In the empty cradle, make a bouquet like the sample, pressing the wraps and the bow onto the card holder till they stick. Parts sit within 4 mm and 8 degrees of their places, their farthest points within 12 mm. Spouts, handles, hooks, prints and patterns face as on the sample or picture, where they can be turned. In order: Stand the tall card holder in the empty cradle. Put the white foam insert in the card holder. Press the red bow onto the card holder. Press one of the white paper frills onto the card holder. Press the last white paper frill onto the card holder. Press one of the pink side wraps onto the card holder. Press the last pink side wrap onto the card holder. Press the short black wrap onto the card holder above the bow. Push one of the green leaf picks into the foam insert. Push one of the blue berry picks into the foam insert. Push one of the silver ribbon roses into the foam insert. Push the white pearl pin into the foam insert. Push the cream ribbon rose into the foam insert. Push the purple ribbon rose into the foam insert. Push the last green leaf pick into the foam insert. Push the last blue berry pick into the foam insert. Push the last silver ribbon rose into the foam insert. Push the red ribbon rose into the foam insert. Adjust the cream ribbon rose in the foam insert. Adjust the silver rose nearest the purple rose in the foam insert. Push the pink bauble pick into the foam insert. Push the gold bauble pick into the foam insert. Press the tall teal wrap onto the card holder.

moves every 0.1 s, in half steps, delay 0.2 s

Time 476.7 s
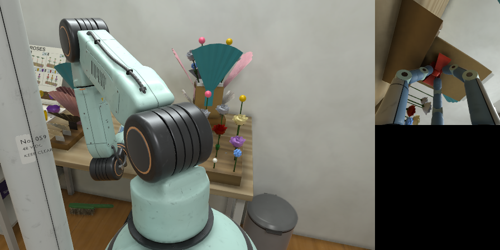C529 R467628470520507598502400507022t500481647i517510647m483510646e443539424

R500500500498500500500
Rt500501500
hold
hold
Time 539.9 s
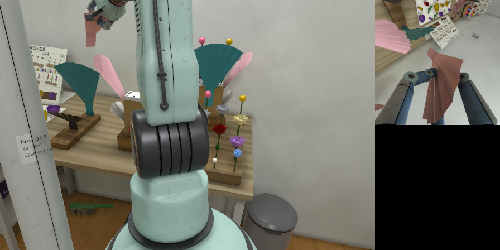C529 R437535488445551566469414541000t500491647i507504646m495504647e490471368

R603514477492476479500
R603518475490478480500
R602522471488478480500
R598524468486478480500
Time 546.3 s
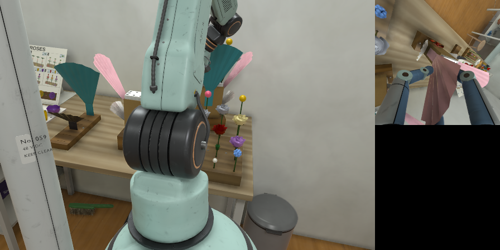C529 R500580477443582504420443518015t500482647i513508646m488508646e507485404

Rm502499500
hold
Rm502499500
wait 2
R496498491t500493500i507505500m494503500
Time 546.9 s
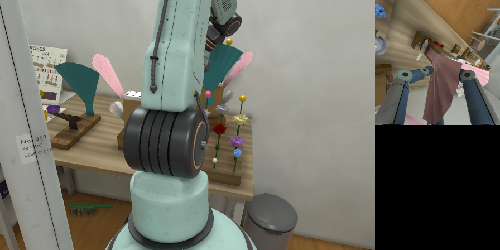C529 R499579477443582504420443518020t500482647i515508647m484509646e506485404

R494498483
R495496485m495503500
R496496491
R497498495
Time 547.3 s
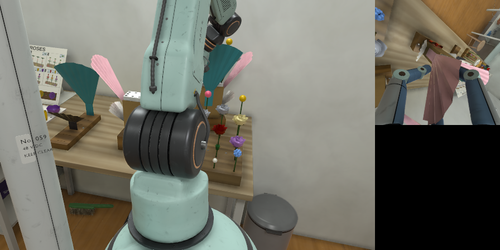C529 R498579475443582504420443518029t500477647i519511647m480511646e506484402

hold
R498500500
R498500500
hold
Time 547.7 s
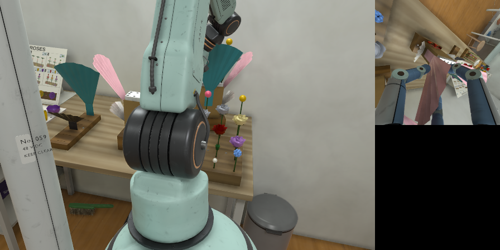C529 R498579473443582505420443518034t500475647i522513647m478512646e505483401

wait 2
R508488498
R518472498
R530452498
R540436496
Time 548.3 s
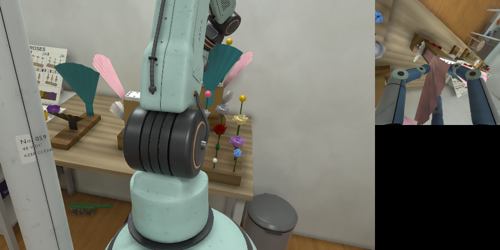C529 R498578473443582504420443518034t500475647i522513647m478512646e505483401

R542434498
R538440498
R526458499
R516474499
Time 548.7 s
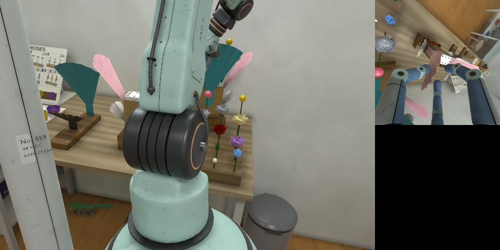C529 R505567473443582505420443518034t500475647i522513647m478512646e507481397

hold
R502498500
hold
hold
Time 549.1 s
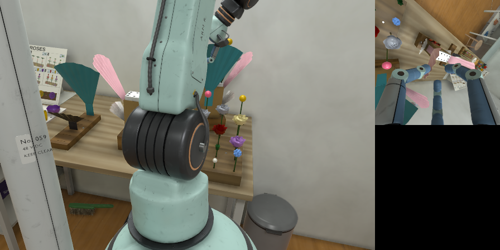C529 R510559473443582505420443518034t500475647i522513647m478512646e508481396

R495490505504500499500t500502499i498499499m502499499
R488478511510502498500t500506498i493496498m506496498
R473462520520502496500t500502500i498499500m502499500
R455450528528502496500t500504499i494497498m505497498
R433446534534504497500t500500501i499500500m500500501
